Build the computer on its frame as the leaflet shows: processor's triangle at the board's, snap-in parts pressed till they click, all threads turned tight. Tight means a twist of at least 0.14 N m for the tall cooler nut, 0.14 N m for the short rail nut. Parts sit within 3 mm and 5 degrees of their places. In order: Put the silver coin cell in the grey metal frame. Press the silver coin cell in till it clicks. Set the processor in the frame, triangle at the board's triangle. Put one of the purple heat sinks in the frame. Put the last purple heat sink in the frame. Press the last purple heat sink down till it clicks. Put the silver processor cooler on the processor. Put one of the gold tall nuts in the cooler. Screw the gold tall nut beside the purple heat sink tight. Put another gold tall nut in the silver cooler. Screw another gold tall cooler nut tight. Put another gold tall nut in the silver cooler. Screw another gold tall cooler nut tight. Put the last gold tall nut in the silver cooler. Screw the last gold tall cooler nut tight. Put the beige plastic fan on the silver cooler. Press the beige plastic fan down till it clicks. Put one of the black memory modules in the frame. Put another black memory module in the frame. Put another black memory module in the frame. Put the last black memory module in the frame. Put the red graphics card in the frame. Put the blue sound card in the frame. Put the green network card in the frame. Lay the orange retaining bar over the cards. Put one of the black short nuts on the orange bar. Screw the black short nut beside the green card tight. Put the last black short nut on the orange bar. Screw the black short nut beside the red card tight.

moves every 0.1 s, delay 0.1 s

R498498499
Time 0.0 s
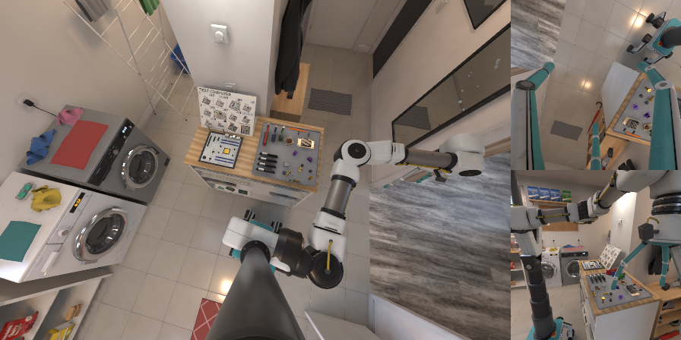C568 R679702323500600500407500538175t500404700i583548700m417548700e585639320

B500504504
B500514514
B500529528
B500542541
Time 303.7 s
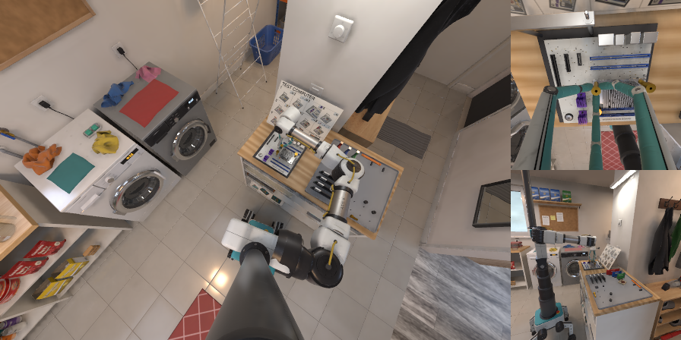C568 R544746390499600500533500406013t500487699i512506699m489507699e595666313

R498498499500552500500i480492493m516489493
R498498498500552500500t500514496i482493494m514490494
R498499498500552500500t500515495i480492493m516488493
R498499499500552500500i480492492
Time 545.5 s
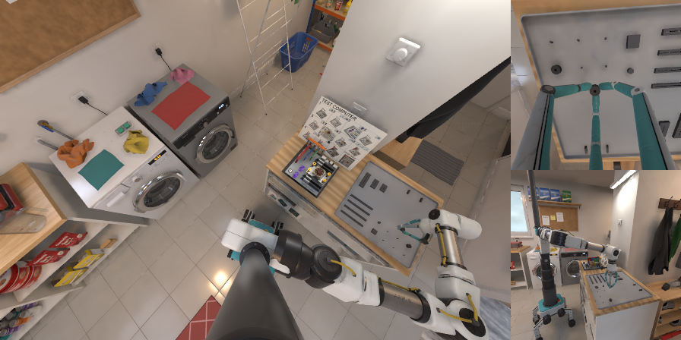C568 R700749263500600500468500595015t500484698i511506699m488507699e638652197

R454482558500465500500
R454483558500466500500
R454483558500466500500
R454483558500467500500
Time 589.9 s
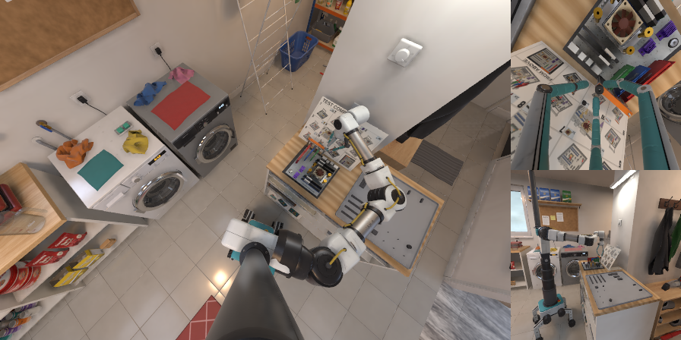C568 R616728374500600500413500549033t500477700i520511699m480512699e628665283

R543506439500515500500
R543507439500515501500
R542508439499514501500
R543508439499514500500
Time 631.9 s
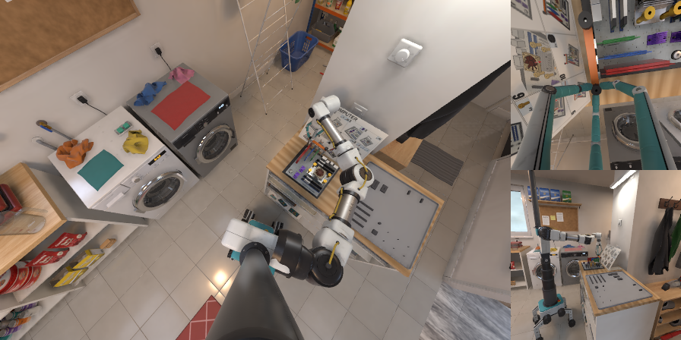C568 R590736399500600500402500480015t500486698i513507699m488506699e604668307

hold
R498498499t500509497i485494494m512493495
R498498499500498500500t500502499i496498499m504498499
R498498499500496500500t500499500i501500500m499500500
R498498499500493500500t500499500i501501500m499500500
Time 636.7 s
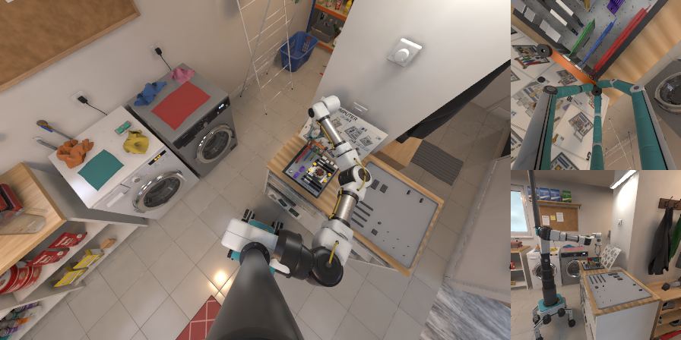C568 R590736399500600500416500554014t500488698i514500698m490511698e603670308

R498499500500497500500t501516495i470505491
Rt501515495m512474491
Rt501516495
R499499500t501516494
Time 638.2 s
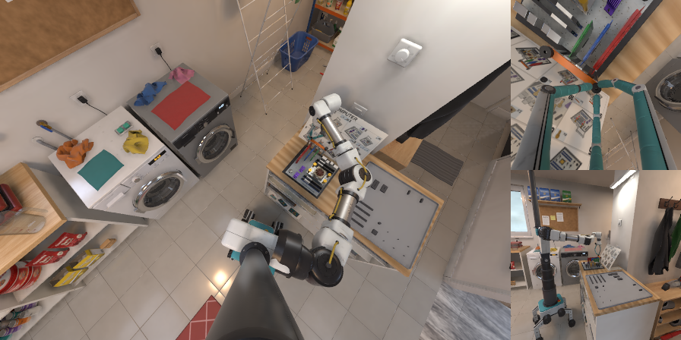C568 R590733399500600500417500555020t500485698i516503698m485511699e603669308

R498497499t500495501i503506501m497500501
hold
Rt500499500i500502500
Rt500499500m499500500
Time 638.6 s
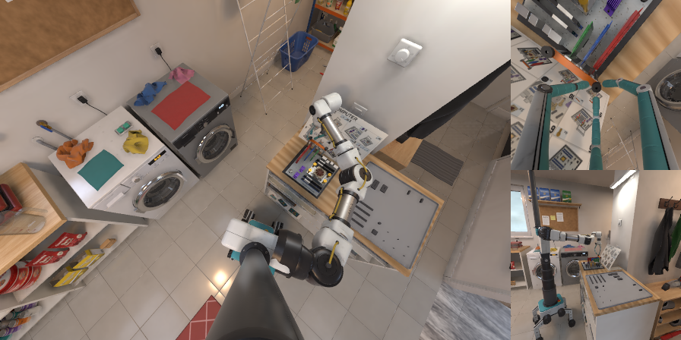C568 R590732399500600500417500555033t500477699i520511699m480512700e603669308

R499495499
R499484499
R496471496t500495500i504503500m496502500
R489461488t500490500i509505500m492505500
R481459477t500488500i510506500m490506500e515488491
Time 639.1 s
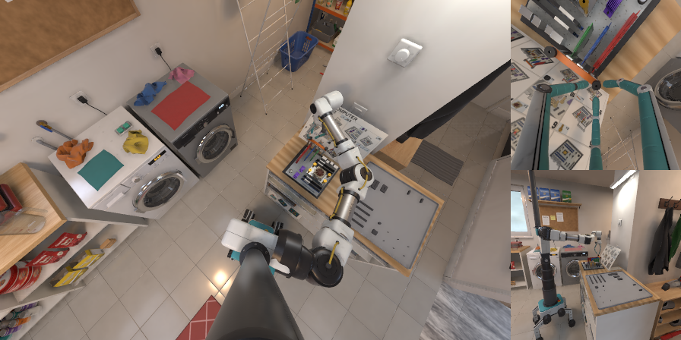C568 R590728399500600500417500555036t500475700i521512699m479512700e604667308

R471463466e523482485
R466470460t500497500e526476482
R466477460e524475482
R470483465
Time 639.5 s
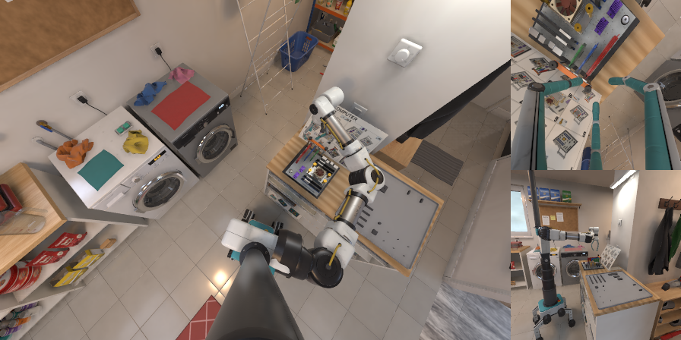C568 R582715389500600501417500555059t500464699i531518699m469518700e611661303

R476488472
R483491480e507491494
R490494489e505492495
R495497495
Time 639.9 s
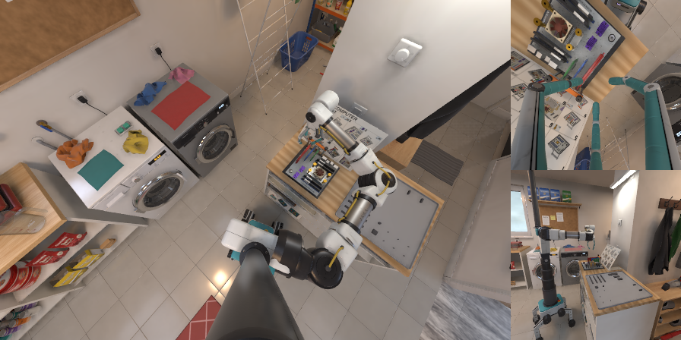C568 R573711379500600500417500555059t500464699i531518699m469518700e616656300

hold
hold
hold
hold
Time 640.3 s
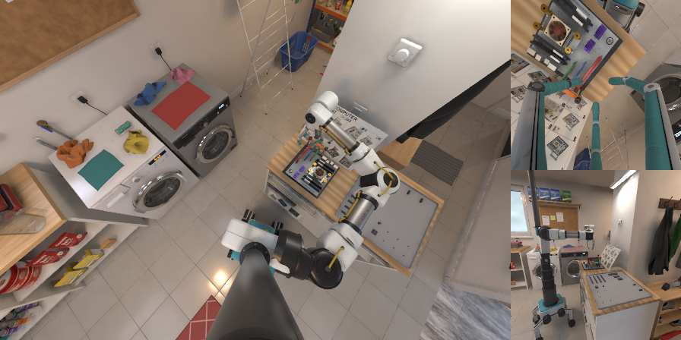C568 R572710378500600500417500555059t500464699i531518699m469518700e616654299

hold
hold
hold
hold
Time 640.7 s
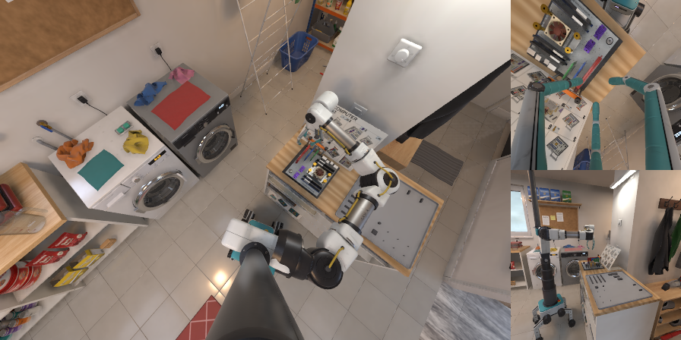C568 R572710378500600500417500555059t500464699i531518699m469518700e616655299

hold
hold
hold
hold
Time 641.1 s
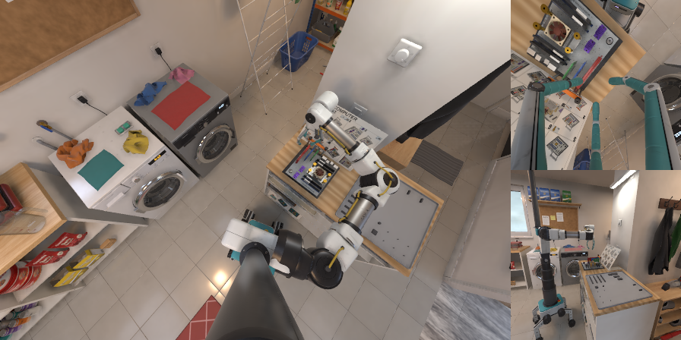C568 R572710378500600500417500555059t500464699i531518699m469518700e616655299

done
